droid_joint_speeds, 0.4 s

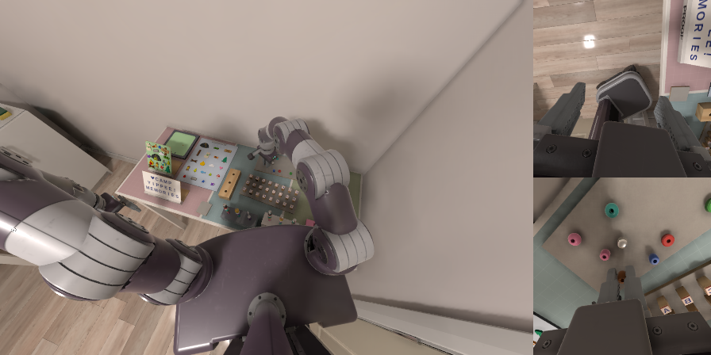R joints -11 59 34 48 0 38 67, 544 -94 44, 1 0 -100, -82 -57 -1, 11. L joints 52 9 32 108 0 30 -4, 263 445 235, 0 1 -100, 74 -68 0, 94. Torso joints 777. Base. Camera 9 -8 856, 49 -8 -87, -15 -99 0

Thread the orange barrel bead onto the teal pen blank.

[-0.09, -0.75, 0.14, 0.51, 0.00, 0.10, 0.09, 1.00, 0.00, 0.00, 0.00, 0.00, 0.00, 0.00, 0.00, 0.00, 0.000, 0.000, 0.000, 0.000]
